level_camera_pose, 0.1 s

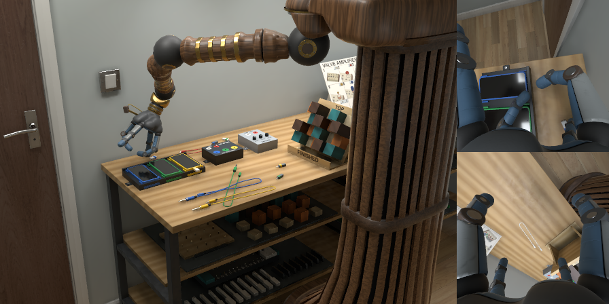R 671 655 2333, 0 100 0, -83 0 -55, 195, tips 0 -110 179, 109 0 179, 0 109 179, -109 0 179. L -383 858 2003, -45 81 -37, -87 -30 40, 25, tips 0 23 163, 146 0 158, 0 -22 163, -144 0 159. Base. Camera 938, 0 39 92, 100 1 0
R668664833500600500417500445195t500500500i500500500m500500500r500500500 L404715751455581463413470540025t500500500i500500500m500500500r500500500 B500500500

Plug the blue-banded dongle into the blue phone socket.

L405711753455581463413470540026t500501500m501500500r496500496
